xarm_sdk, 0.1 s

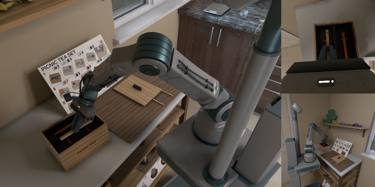R 418 448 158, -2 58 -82, 100 7 2, 11. Base. Camera -226 583 892, 59 -44 -68, -62 -78 -3
arm.set_servo_cartesian([418.3, 448.4, 157.7, 178.8, -35.3, 94.4])
arm.set_gripper_position(83)
base.move(0.0, 0.0, 0.0)

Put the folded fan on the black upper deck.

arm.set_servo_cartesian([415.4, 448.9, 152.6, 178.9, -34.8, 94.9])
arm.set_gripper_position(1)
base.move(0.0, 0.1, 0.0)
